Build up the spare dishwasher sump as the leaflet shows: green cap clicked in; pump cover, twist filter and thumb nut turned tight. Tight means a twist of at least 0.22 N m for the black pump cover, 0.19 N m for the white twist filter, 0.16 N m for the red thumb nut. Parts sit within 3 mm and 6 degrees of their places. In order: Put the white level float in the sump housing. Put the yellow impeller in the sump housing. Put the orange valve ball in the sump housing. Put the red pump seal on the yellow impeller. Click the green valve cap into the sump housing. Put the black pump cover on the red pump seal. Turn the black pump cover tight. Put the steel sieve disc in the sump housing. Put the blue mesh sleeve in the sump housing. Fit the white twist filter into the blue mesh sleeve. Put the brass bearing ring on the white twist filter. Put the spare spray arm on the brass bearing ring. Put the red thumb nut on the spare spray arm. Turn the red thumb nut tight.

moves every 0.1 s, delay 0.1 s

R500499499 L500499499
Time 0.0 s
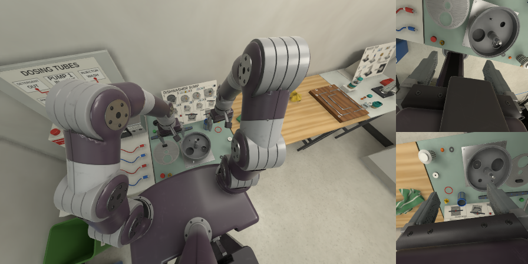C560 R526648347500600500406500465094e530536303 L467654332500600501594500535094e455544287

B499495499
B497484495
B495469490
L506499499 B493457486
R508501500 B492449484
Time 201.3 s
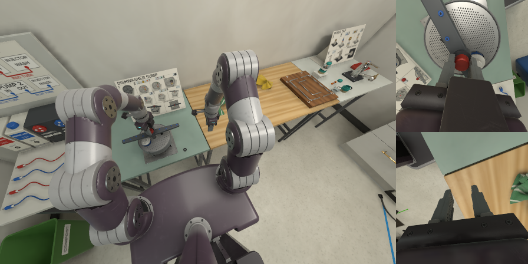C560 R516671360500600500482500598037e523553325 L431666350499600501464501407029e437559301

L500499500501513500500
hold
hold
L500499500501499500510
L500499500501499500508
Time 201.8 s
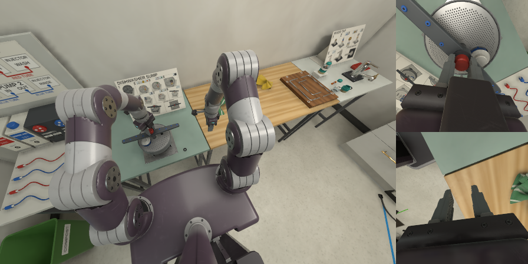C560 R516671360500600500482500598037e523553325 L431666350499600501446501416030e437559301

L500499499
L500499498500500500500
L500499498500496500500
L500499499500477500500
L500499499500456500500
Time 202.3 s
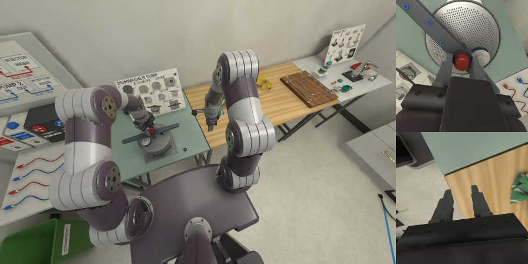C560 R516671359500600500482500598037e523553325 L431666350499600501451501413037e437559300

L500499500500445500500
L500499500500443499500
L500499499501443499500
L500500499500443500500
L500499499500443500500
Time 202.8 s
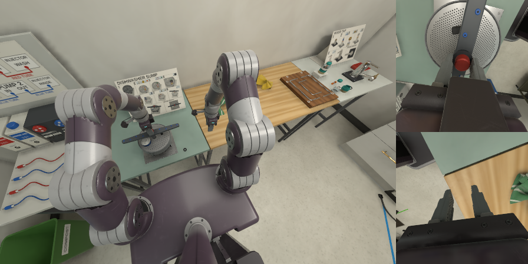C560 R517671359500600500482500598037e523553325 L431666350500600502547502412037e437559300

L499499500500442500500
L499499499500443499500
L499500499500444499500
L499499499500443500500
L499499499500443500500
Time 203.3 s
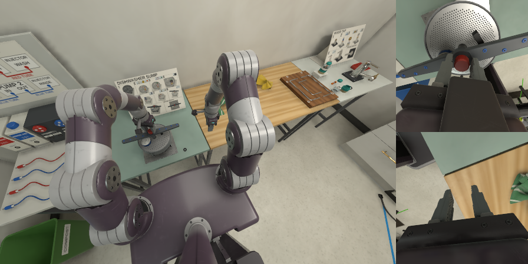C560 R516671359500600500482500598037e523553325 L430666350499600501600501496037e437559301

L500499498501443500500
L500500498501444500500
L500499498501443499500
L499499498500444499500
L499499498500444499500
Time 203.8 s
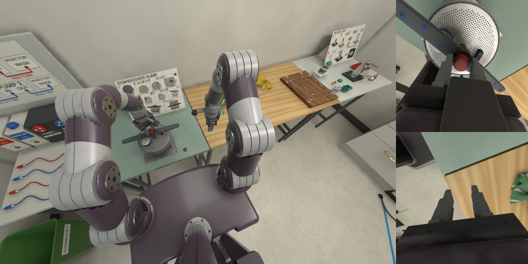C560 R516671359500600500482500598037e523553325 L430666350499600502553499585037e437559301

L500499499500443500500
L500499498500443500500
L500499498501443500500
L500499498501443500500
L501499498500448500500
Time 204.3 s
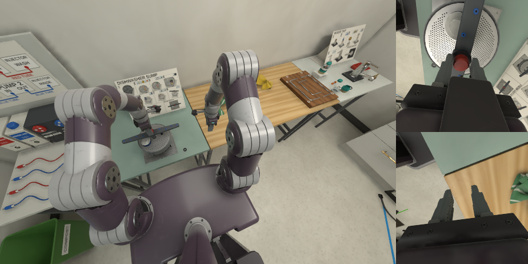C560 R516671359500600500482500598037e523553325 L430666350499600501454498589037e437559300

L500499499500467500500
L500499499501488500500
hold
L500500499500500500463
L500500499
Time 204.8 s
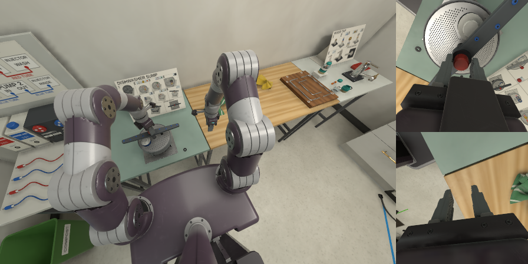C560 R516671359500600500482500598037e523553325 L430666350499600502423498563037e437559300

hold
hold
L499499499500504500500
L499499500500523500500
L499499500500544500500
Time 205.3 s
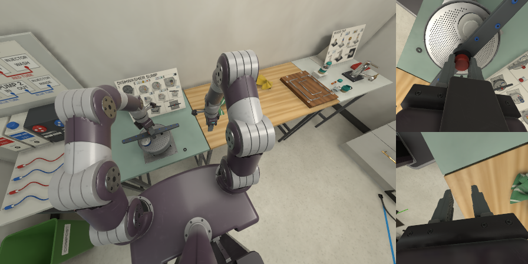C560 R516671360500600500482500598037e523553325 L430666350499600501426499568029e437559300

L499499500500555500500
L499499500500558500500
L499499500500558500500
L499499500500557501500
L499499501500557501500
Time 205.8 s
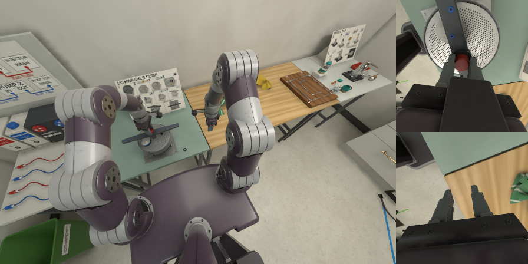C560 R516671360500600500482500598037e523553325 L430666350500600501516499599029e437559301

L500499501500558501500
L500499501500558501500
L500499501500557501500
L500499500500558501500
L500499500500557501500
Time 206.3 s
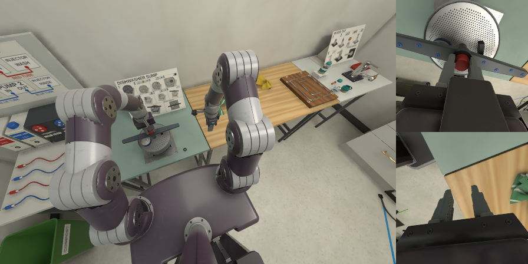C560 R516671360500600500482500598037e523553326 L430666350500600501593500536029e437560301

L500499500500558501500
L500499500500558501500
L500499500500558501500
L500499500501558501500
L500499500501558501500
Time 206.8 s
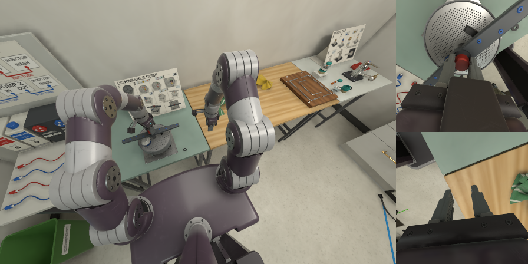C560 R516671360500600500482500598037e523553325 L430666350500600501577501437029e437560301

L500499500501557501500
L500499499501557501500
L500499499501558501500
L500499499501557501500
L500499499501553501500
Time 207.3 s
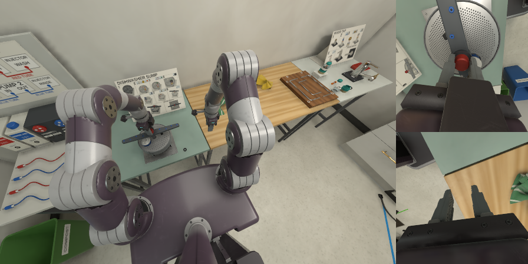C560 R516671360500600500482500598037e523553325 L431666350500600501484501401029e437559301

L500499499501534500500
hold
L500499500500503500500
hold
hold
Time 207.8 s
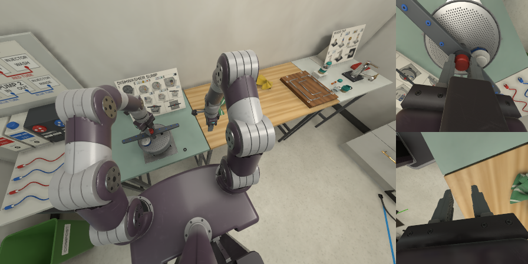C560 R516671360500600500482500598037e523553325 L431666350499600501447501415029e437559301

L500499500500501500510
hold
L500499499500500500500
L500499498
hold
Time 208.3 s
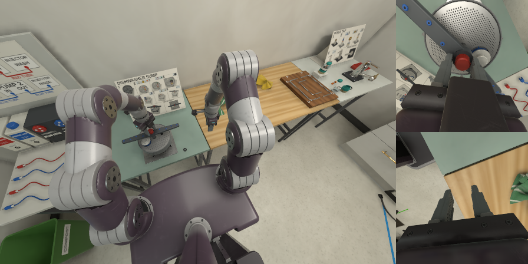C560 R516671359500600500482500598037e523553325 L431666350499600501447501415039e437559300

hold
hold
L499495499
L496490497500500500540
L489484492500500500540
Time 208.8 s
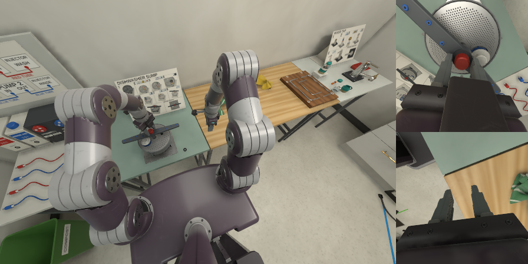C560 R516671359500600500482500598037e523553325 L430665350499600501447501415041e437559300

L480480487500500500534
L472477483
L466477480
L464478479
L464480479499500500500
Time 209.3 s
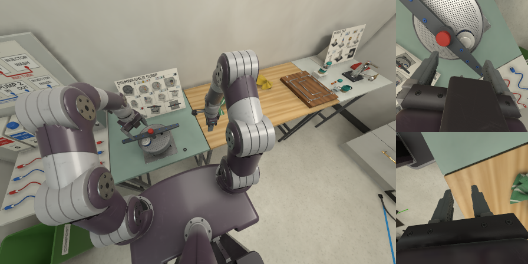C560 R517671360500600500482500598037e523553325 L417654342500600502447501415090e432552292

L467482480
L472485483499500500500
L480489488
L487493492
L495496495
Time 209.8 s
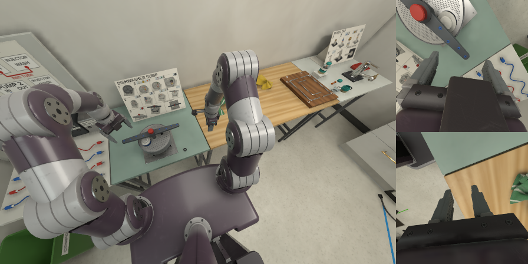C560 R517671360500600500482500598037e523553325 L403647334500600501447501415090e426547284

L499498498
hold
hold
hold
hold
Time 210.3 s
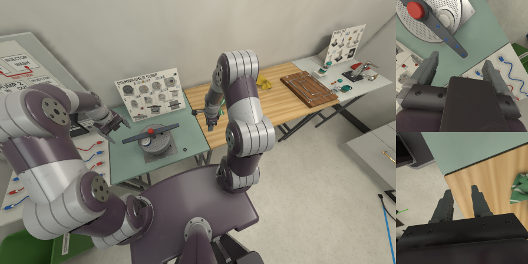C560 R517671360500600500482500598037e523553325 L402646334500600501447500415090e426547284

hold
hold
hold
hold
hold
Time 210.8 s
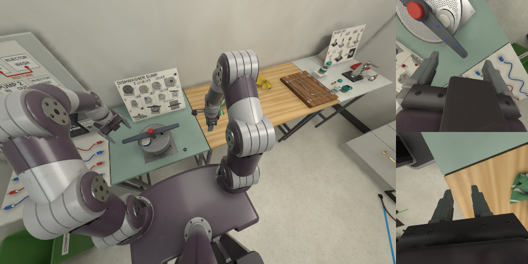C560 R517671360500600500482500598037e523553325 L402646334500600500447500415090e426547284

done
